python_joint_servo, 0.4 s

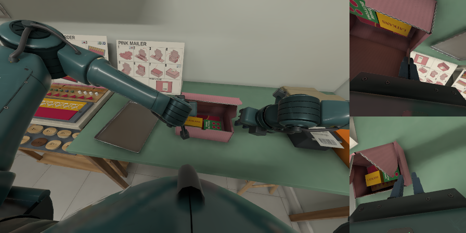R joints 118 63 -127 135 -122 60 94, 431 -223 109, 54 7 -84, -15 -97 -19, 22. L joints 105 16 -115 118 -139 79 117, 490 13 128, 79 -4 -61, 0 100 -7, 2. Torso joints 331. Base. Head 5 46. Camera 109 7 461, 69 6 -72, 9 -100 0
right.servo_j([2.063, 1.096, -2.215, 2.360, -2.136, 1.047, 1.640])
right.gripper.move(0.022)
left.servo_j([1.840, 0.273, -1.999, 2.059, -2.427, 1.378, 2.050])
left.gripper.move(0.002)
torso.move(0.331)
base.move(0.000, 0.000, 0.000)
head.move(0.091, 0.800)

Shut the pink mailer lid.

right.servo_j([1.972, 1.166, -1.963, 1.830, -1.265, 1.059, 0.763])
right.gripper.move(0.042)
left.servo_j([1.839, 0.275, -1.998, 2.051, -2.408, 1.365, 2.035])
left.gripper.move(0.000)
